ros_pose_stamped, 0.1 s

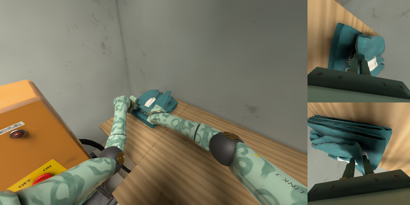R 664 115 92, 72 28 -63, -68 41 -61, 24. L 720 234 95, 73 -16 -66, 59 -34 73, 7. Base. Head 10 38. Camera 159 15 587, 78 14 -62, 17 -99 0
right_pose: {position: {x: 0.6638, y: 0.1148, z: 0.0920}, orientation: {x: -0.534, y: 0.728, z: -0.111, w: 0.416}}
right_gripper: {position: 0.0241}
left_pose: {position: {x: 0.7205, y: 0.2341, z: 0.0954}, orientation: {x: 0.767, y: 0.493, z: 0.291, w: 0.290}}
left_gripper: {position: 0.0069}
base: {forward: 0.0000, left: 0.0000, turn_left: 0.000}
head: {pan: 0.173, tilt: 0.663}

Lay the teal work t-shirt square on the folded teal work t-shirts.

right_pose: {position: {x: 0.6634, y: 0.1057, z: 0.0866}, orientation: {x: -0.533, y: 0.728, z: -0.111, w: 0.416}}
left_pose: {position: {x: 0.7203, y: 0.2340, z: 0.0955}, orientation: {x: 0.767, y: 0.494, z: 0.291, w: 0.289}}
left_gripper: {position: 0.0055}
base: {forward: -0.0001, left: 0.0001, turn_left: 0.000}
